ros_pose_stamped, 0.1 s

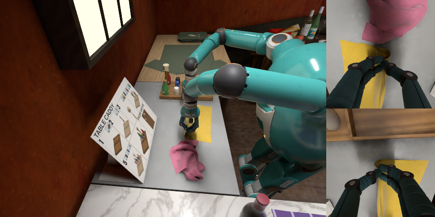R 458 -226 47, -2 0 -100, -100 0 2, 0, tips 0 -7 145, 12 4 146, -12 4 147. L 458 24 48, -2 0 -100, 100 0 -2, 0, tips 0 9 145, 12 -3 146, -12 -1 147. Base. Camera 485 718 711, 11 -78 -61, -99 -11 -4
right_pose: {position: {x: 0.4577, y: -0.2256, z: 0.0471}, orientation: {x: 0.706, y: -0.708, z: -0.008, w: 0.007}}
right_gripper: {position: 0.0000}
right_thumb: {thumb_x: 0.0000, thumb_y: -0.0068, thumb_z: 0.1452}
right_index: {index_x: 0.0115, index_y: 0.0039, index_z: 0.1462}
right_middle: {middle_x: -0.0115, middle_y: 0.0037, middle_z: 0.1467}
left_pose: {position: {x: 0.4582, y: 0.0242, z: 0.0476}, orientation: {x: -0.706, y: -0.708, z: 0.004, w: 0.006}}
left_gripper: {position: 0.0000}
left_thumb: {thumb_x: 0.0000, thumb_y: 0.0087, thumb_z: 0.1453}
left_index: {index_x: 0.0115, index_y: -0.0028, index_z: 0.1458}
left_middle: {middle_x: -0.0115, middle_y: -0.0011, middle_z: 0.1468}
base: {forward: 0.0000, left: 0.0000, turn_left: 0.000}

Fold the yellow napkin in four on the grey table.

right_pose: {position: {x: 0.4846, y: -0.2262, z: 0.0270}, orientation: {x: 0.703, y: -0.711, z: -0.005, w: 0.004}}
right_thumb: {thumb_x: 0.0000, thumb_y: 0.0088, thumb_z: 0.1375}
right_index: {index_x: 0.0115, index_y: -0.0069, index_z: 0.1413}
right_middle: {middle_x: -0.0115, middle_y: -0.0079, middle_z: 0.1411}
left_pose: {position: {x: 0.4860, y: 0.0243, z: 0.0278}, orientation: {x: -0.706, y: -0.708, z: 0.002, w: 0.004}}
left_gripper: {position: 0.0001}
left_thumb: {thumb_x: 0.0000, thumb_y: -0.0066, thumb_z: 0.1377}
left_index: {index_x: 0.0115, index_y: 0.0072, index_z: 0.1409}
left_middle: {middle_x: -0.0115, middle_y: 0.0111, middle_z: 0.1404}
